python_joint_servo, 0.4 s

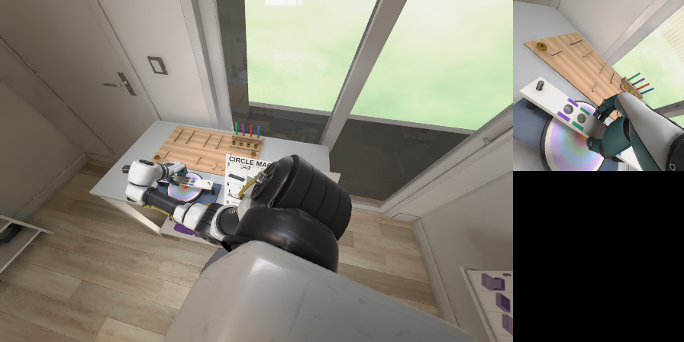R joints 28 0 66 -38 -89 75, 514 -340 902, -8 -3 -100, 21 -98 2, 34, tips 15 20 124, 24 69 125, 6 69 126, -10 43 56, -22 42 51. Torso joints 455. Base. Head -67 53. Camera 21 -72 1549, 23 -55 -80, -92 -39 0
arm.servo_j([0.482, 0.004, 1.159, -0.660, -1.561, 1.315])
arm.gripper.move(0.034)
arm.move_thumb(0.015, 0.020, 0.124)
arm.move_index(0.024, 0.069, 0.125)
arm.move_middle(0.006, 0.069, 0.126)
arm.move_ring(-0.010, 0.043, 0.056)
arm.move_little(-0.022, 0.042, 0.051)
torso.move(0.455)
base.move(0.000, 0.000, 0.000)
head.move(-1.170, 0.926)

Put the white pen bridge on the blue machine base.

arm.servo_j([0.495, 0.005, 1.132, -0.654, -1.563, 1.313])
arm.gripper.move(0.019)
arm.move_thumb(0.017, 0.046, 0.117)
arm.move_index(0.022, 0.055, 0.122)
arm.move_middle(0.005, 0.057, 0.121)
arm.move_ring(-0.011, 0.043, 0.055)
head.move(-1.169, 0.926)
